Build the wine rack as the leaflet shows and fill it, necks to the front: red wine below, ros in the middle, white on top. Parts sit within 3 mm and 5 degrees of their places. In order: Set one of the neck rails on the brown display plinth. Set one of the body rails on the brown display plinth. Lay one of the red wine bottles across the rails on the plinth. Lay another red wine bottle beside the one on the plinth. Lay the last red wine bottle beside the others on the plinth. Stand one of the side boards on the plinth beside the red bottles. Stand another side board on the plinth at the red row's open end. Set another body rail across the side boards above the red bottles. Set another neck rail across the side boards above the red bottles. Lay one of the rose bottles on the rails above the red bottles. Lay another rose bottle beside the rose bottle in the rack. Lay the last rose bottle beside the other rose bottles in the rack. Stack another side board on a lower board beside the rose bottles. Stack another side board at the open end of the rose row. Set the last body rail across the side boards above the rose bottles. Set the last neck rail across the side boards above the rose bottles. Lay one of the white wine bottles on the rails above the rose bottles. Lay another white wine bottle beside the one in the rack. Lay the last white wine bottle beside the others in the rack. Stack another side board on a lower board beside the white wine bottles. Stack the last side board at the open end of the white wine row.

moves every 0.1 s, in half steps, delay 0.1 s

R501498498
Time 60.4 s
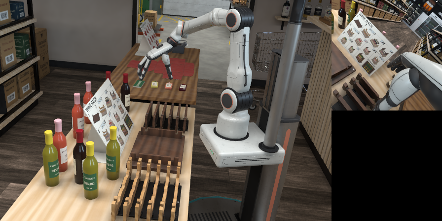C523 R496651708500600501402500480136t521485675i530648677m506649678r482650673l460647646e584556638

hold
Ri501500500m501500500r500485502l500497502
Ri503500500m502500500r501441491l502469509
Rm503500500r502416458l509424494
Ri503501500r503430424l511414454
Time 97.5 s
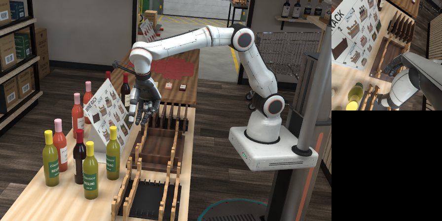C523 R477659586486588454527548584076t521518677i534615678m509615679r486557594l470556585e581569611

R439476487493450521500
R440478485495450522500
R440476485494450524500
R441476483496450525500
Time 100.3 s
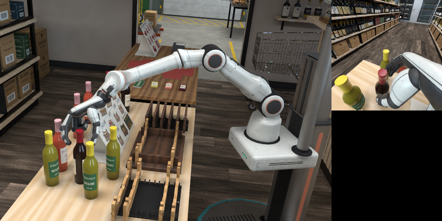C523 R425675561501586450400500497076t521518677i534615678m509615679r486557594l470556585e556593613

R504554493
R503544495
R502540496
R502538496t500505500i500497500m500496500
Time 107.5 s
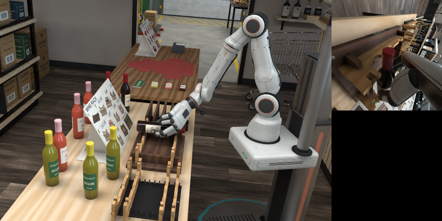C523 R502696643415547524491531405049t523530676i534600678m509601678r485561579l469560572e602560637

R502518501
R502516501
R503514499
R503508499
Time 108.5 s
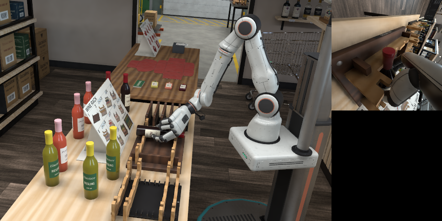C523 R502702643415547524491531405049t522530676i534600678m509601678r485561579l469560572e595563640

Rt501499500m500501500
R503498499t500499500i500502500m500501500
Rt500499500i500502500m500502500
Rt500495500i500505500m500505500r500499502l500499502
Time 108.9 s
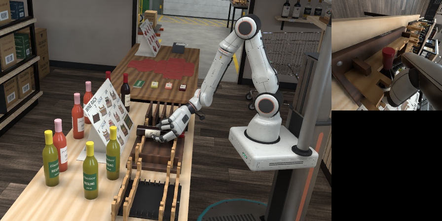C523 R502702643415547523491531405055t523527677i534603678m509603678r485561579l469560572e595563640

Rt499493500i500508500m500508500r501496504l500500504
Ri500506500m500505500r500498509l500498505
Rt499499500r500499506l501497508
R501496498i499500500r500500504
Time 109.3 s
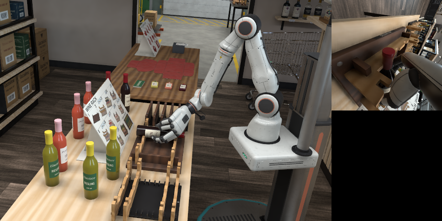C523 R502702643415547523491531405068t522521677i534610678m509610678r486557586l468558577e595563640

R501482494r500500503l501500504
R499464488t500499500i500502500m500502499r500500503l501500503
R498452486t500496500i500505500m500505499r500500503
R496448487502498501500r500500503
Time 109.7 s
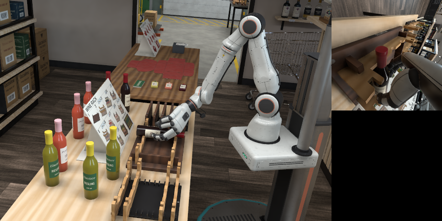C523 R502697642415546524491531405068t522521677i534611678m509611678r486558590l469556583e599561638

R482444500505494507500m500503500r500500503
R463438519512488515500
R445440546524482524500
R431446568532478530500
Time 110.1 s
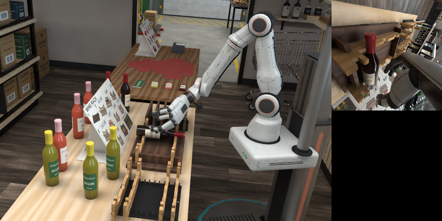C523 R496684643410538521494538407075t522518677i534615678m509615678r486557593l470556584e607558634

R433458580537478533500
R442466585539480534500
R452474583542482531500
R458480584546484528500
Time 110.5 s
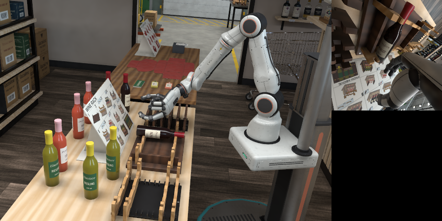C523 R481673661401510511497561421076t522518677i534615678m509615678r486557594l470556584e600561641

R467484584548486525500
R475488582548490520500
R480494578550492517500
R484496575553492516500
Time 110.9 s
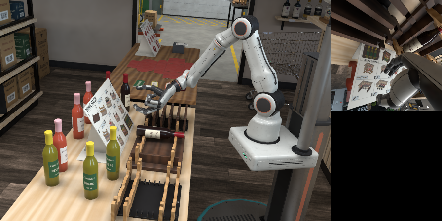C523 R474669678400490499492585448076t522518677i534615678m509615678r486557594l470556584e594566650

R490496571552492513500
R494496571553492512500
R498496569553492512500
R502498566554492510500
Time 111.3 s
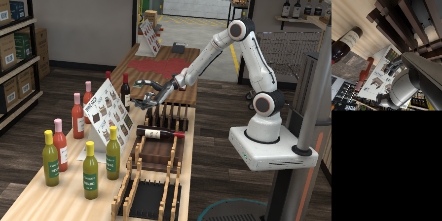C523 R472669694403483484485598484076t522518677i534615678m509615678r486557594l470556584e592569656

R504498565553492507500
R504498565553492507500
R508500563554492505500
R510502564555490504500
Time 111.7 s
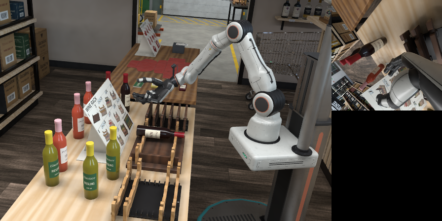C523 R472669708406486469478595523076t522518677i534615678m509615678r486557594l470556584e591573662

R510504564553490503500
R510504564552492500500
R508506563552492500500
R505508564554490501500
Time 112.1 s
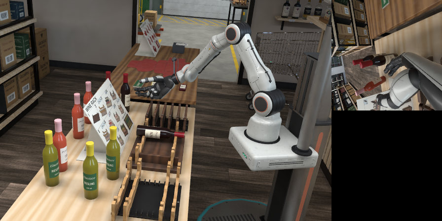C523 R474671722410500457473577557076t522518677i534615678m509615678r486557594l470556584e591576668

R503514564552488500500
R500516565551488502500
R497520562552486504500
R496524559551486506500
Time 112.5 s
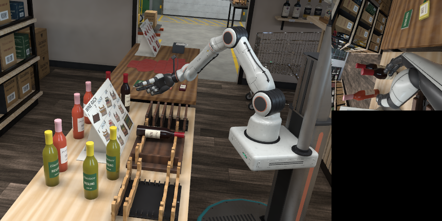C523 R475676736415518450464549579076t522518677i534615678m509615678r486557594l470556584e589583676

R494528560553486507500
R492532554549486510500
R490532545543488509500
R488532532536492510500
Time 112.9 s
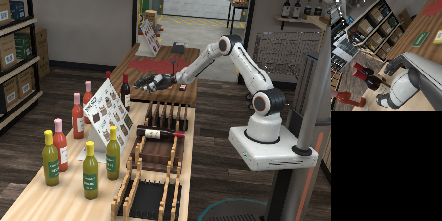C523 R473683749421533449450514586076t522518677i534615678m509615678r486557594l470556584e587595685

R481524510521498507500
R477516492507502504500
R482504486502502501500
R495502493
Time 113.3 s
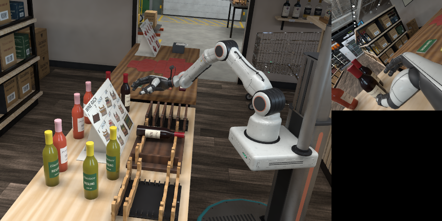C523 R469689751421537451447500585076t522518677i534615678m509615678r486557594l470556584e584603689

hold
hold
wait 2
R499496497
hold
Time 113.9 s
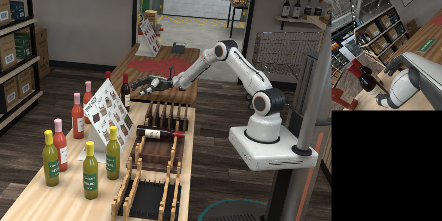C523 R469689751421538451448500585076t522518677i534615678m509615678r486557594l470556584e583603689

hold
hold
R485504485
R468512474
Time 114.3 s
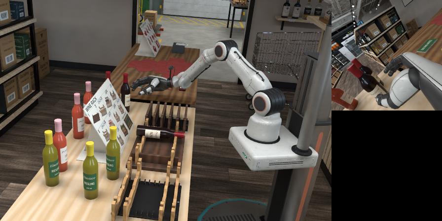C523 R468689751421538452448500585076t522518677i534615678m509615678r486557594l470556584e583603689

R462518469
R465516473
R466514475
R466514475t500504500i500497500m500497500
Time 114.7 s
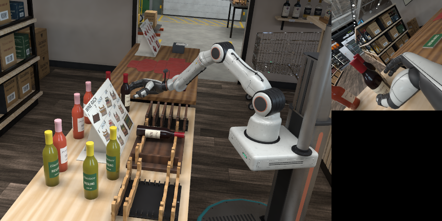C523 R460693745421537451448500585076t522518677i534615678m509615678r486557594l470556584e579605687

R471514478i500498500m500499500
R475508483t500514499i500494500m500494500r500500497l501500498
R487504491t500504500i500496500m500496500r500499500l500499501
R497500496t500503500i500495500m500495500r500500501
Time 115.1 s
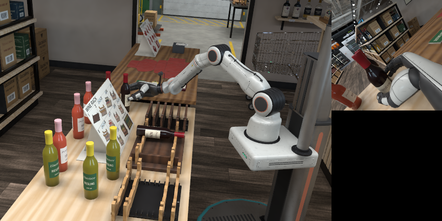C523 R453696741421538451447500585063t522527676i534611678m509611678r486557592l470556583e575608685

Rt500502500i500495500m500495500r500500502
Rt500503500i500495500
Rt500503500i500495500m500495500
Rt500498500i500495500m500496500
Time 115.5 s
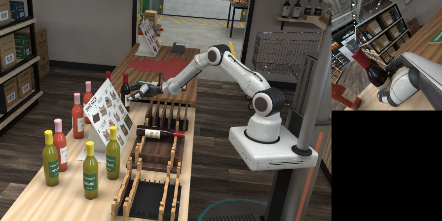C523 R453696741421538451448500585055t522528677i534604678m509605678r486557594l469555585e574608685

Rt500501500i500498500m500499500
Rt501518497i499492498m500493498r500500497l501501497
Rt503535491i498485496m499486495r500500496l501501496
R502494496t503542488i498480495m499481494r500500496
R503478499i498479495r500500496l501501496
R504460497502498501500t504541488i498478495m500480494r500500496
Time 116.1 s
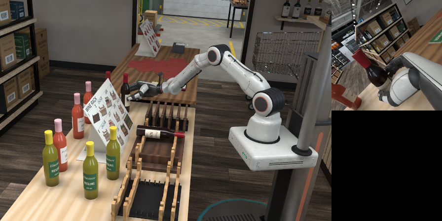C523 R453696741421538451448500585051t521531676i533603678m509604677r486557590l470556581e574608685

R507444481510492498500r500500496l501501497
R515440463522484493500t508541487r500501496l500501497
R522450444532474487500
R526458432537466485500t508542487r500501496l500501497
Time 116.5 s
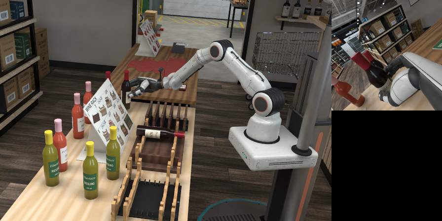C523 R455687736425544450443495582051t519531676i533602678m509603677r486557586l470557577e577600682

R529464427539464486500
R531466424540462487500r499501497l500501497
R533468420540460487500
R534468416540460487500r499502498l500501498
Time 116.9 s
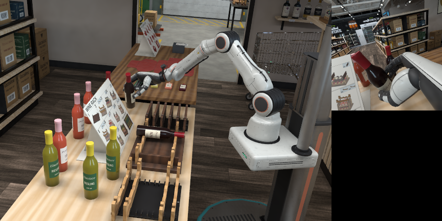C523 R462682721444566450424481562051t520531676i533602678m509603677r486558582l469558574e581587674

R531470415537460490500
R530472412537458490500
R528476411537458490500r500502499
R528478411536458492500
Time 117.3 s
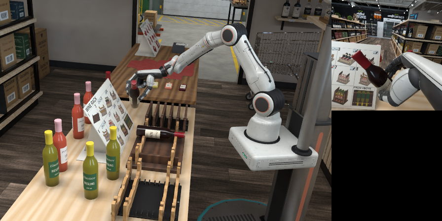C523 R469678703463584460408474530051t521531677i534602678m509603677r485560580l469559572e586576664

R528482411535456493500
R527484413535456493500
R526488415532456494500
R527488413532454494500
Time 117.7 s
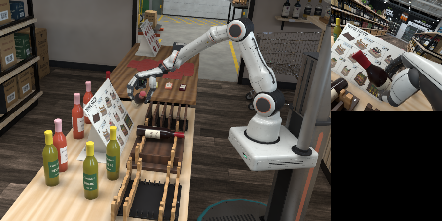C523 R476675685478595477403476493051t522530677i534602678m509602677r486561579l469559572e591568653

R527490413534454495500
R526490415533456497500
R526492415533456497500
R525492416530456498500
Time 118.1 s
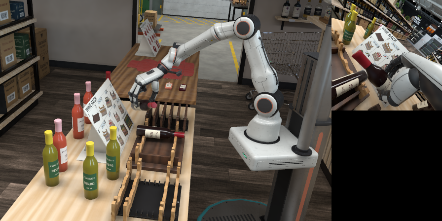C523 R482675667486599497411486456051t522530677i534602678m509602677r486561579l469559572e595563643

R525492416530454498500
R529496418530454498500
R530500421530454498500
R531506424530454498500
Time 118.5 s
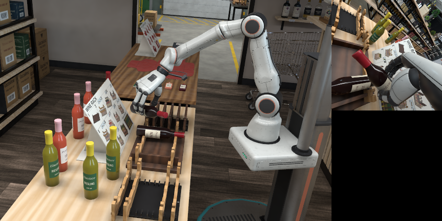C523 R487674650485597517431502427051t523530677i534602678m509602677r486561579l469559572e601560634

R533512427530454498500
R536518431529454497500
R535526437527454496500
R534534443527456496500
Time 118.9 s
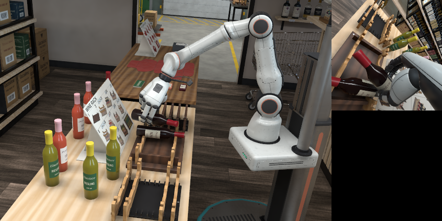C523 R494678634477591534461523411051t523531677i534602678m509602678r486561579l469559572e605558628

R529546452522462498500
R523552465514470498500
R515548481508482497500
R507534495
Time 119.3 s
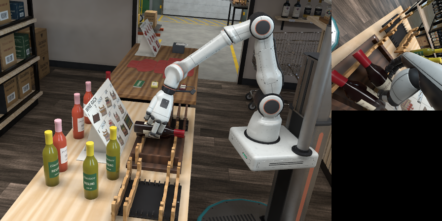C523 R499688624467585542488540409050t523531677i534603678m509603678r486561579l469559572e603558625

R503514499
R502500501t502541487
hold
hold
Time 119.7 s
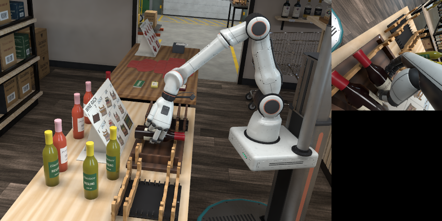C523 R500694623467585542491541409050t523531677i534603678m509603678r486561579l469559572e600559624

hold
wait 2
R504496502
hold
hold
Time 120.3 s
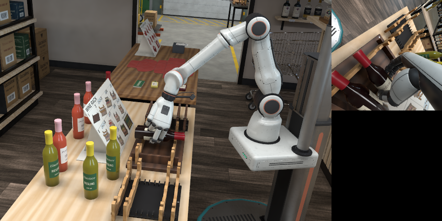C523 R500694624467585542490541409050t523531677i534603678m509603678r486561579l469559572e600559625

hold
R497504501499498502500
R495514502501496503500
R499518502501496503500
R503516499
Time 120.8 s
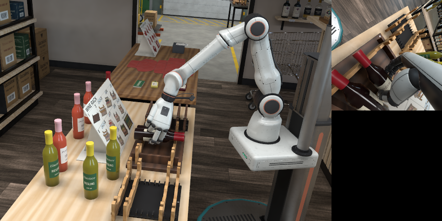C523 R499696624466584541491541409050t523531677i534603678m509603678r486561579l469559572e598560625

R503514499
R503512499t501541487
hold
hold
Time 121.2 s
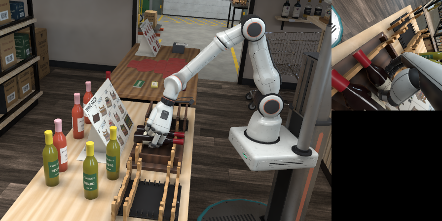C523 R499700624465584541492541409050t523531677i534603678m509603678r486561579l469559572e596561625

R503496499
hold
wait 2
R504500502t501532492i498484497m499486496
Rt500511498i500495499m500495499
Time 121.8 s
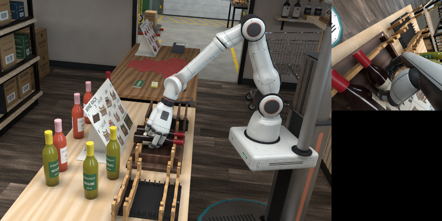C523 R499701624465584541492541409051t523531677i534603678m509603678r486561579l469559572e595561625

R503498499t500499500i500501500m500501500
Rt500499500i500501500
Rt500499500i500502500m500502500
Rt500499500i500502500m500502500
Rt500494500i500505500m500506500r500499502l500499502
Rt499492500i500506500m500506500
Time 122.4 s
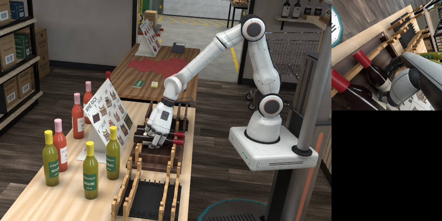C523 R499701624465584541492541409057t523527677i534606678m509606678r486561579l469559572e595561625

Rt499495500i500503500m500503500r500497508l501497507
Rr500498505l501499504
R502496501t499498500r500496506l501498507
R500482496r500497505l501499506
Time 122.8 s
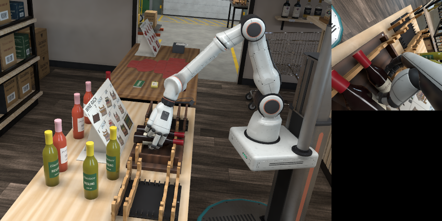C523 R499701624465584541492541409065t522523677i534610678m509610678r486558586l469557578e595561625

R499466488t499496500i500502500m500502500
R499456481t500495500i500505500m500505500r500500503
R496454482498502499500t500496500r500501502l500500501
R484456496490512497500t500498500r500501502
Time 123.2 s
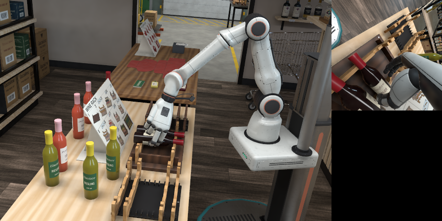C523 R498693621465584541492541409073t521519677i534613678m509613678r486556591l470556584e599560624

R469460511482522495500r500501502
R457468530475532496500l501500501
R448474543471538496500
R448476552465542498500
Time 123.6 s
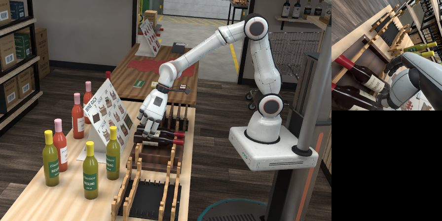C523 R491686624474591533475527407076t521518677i534615678m509615678r486557594l470556585e599560626

R450478557466542500500
R455478565467540503500
R460478569467542503500
R467478576469544504500
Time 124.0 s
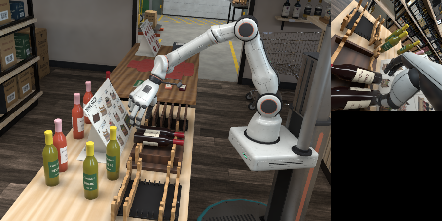C523 R481681636483597515446503416076t521518677i534615678m509615678r486557594l470556585e592563633

R475482577470542505500
R481486580471544503500
R485488585471546503500
R487488586473544504500
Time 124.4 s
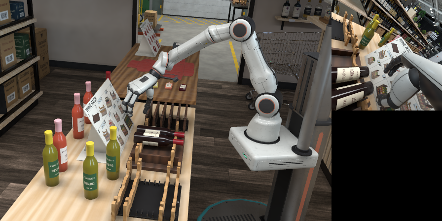C523 R475678652484599496422485440076t521518677i534615678m509615678r486557594l470556585e589566641

R491490586473544504500
R491494588471544503500
R490496592470544502500
R490496594470542505500
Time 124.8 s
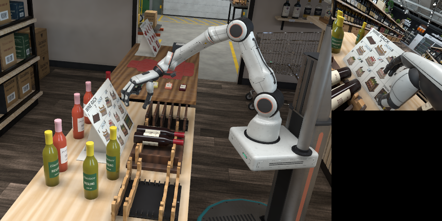C523 R472676671478595480407473474076t521518677i534615678m509615678r486557594l470556585e589568649

R489496596469542507500
R488500597469542507500
R487504599468542506500
R484508600468542506500
